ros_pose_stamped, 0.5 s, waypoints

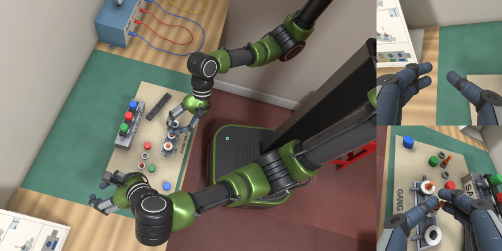R 498 130 80, 55 56 -62, 82 -24 52, 1, tips 0 -9 146, 12 7 146, -12 10 147. L 678 366 161, 73 -2 -68, -21 -95 -21, 20, tips 0 19 145, 12 -19 146, -12 -18 146. Camera 519 484 880, -8 -42 -90, -99 -6 11
right_pose: {position: {x: 0.4984, y: 0.1296, z: 0.0804}, orientation: {x: -0.654, y: -0.617, z: -0.438, w: 0.019}}
right_gripper: {position: 0.0006}
right_thumb: {thumb_x: 0.0000, thumb_y: -0.0091, thumb_z: 0.1455}
right_index: {index_x: 0.0115, index_y: 0.0068, index_z: 0.1456}
right_middle: {middle_x: -0.0115, middle_y: 0.0104, middle_z: 0.1473}
left_pose: {position: {x: 0.6781, y: 0.3660, z: 0.1612}, orientation: {x: -0.905, y: 0.141, z: -0.398, w: 0.052}}
left_gripper: {position: 0.0204}
left_thumb: {thumb_x: 0.0000, thumb_y: 0.0191, thumb_z: 0.1450}
left_index: {index_x: 0.0115, index_y: -0.0186, index_z: 0.1464}
left_middle: {middle_x: -0.0115, middle_y: -0.0183, middle_z: 0.1463}

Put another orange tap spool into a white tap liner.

right_pose: {position: {x: 0.4977, y: 0.1301, z: 0.0652}, orientation: {x: -0.654, y: -0.617, z: -0.437, w: 0.019}}
right_gripper: {position: 0.0000}
right_thumb: {thumb_x: 0.0000, thumb_y: -0.0063, thumb_z: 0.1440}
right_index: {index_x: 0.0115, index_y: 0.0070, index_z: 0.1456}
right_middle: {middle_x: -0.0115, middle_y: 0.0062, middle_z: 0.1457}
left_pose: {position: {x: 0.6779, y: 0.3657, z: 0.1615}, orientation: {x: -0.905, y: 0.141, z: -0.398, w: 0.052}}
left_thumb: {thumb_x: 0.0000, thumb_y: 0.0192, thumb_z: 0.1450}
left_index: {index_x: 0.0115, index_y: -0.0177, index_z: 0.1464}
